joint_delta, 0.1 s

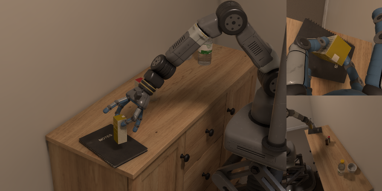R joints -36 31 105 86 20 -15, 403 373 933, 32 64 -70, 90 -44 -1, 29, tips 0 -20 123, 75 0 122, 0 23 123, -76 0 121. Torso joints 175. Camera -421 1441 1807, 49 -71 -50, -82 -57 0

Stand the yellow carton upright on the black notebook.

R499517501559505434485t500507497i500500500m500491497r500500500
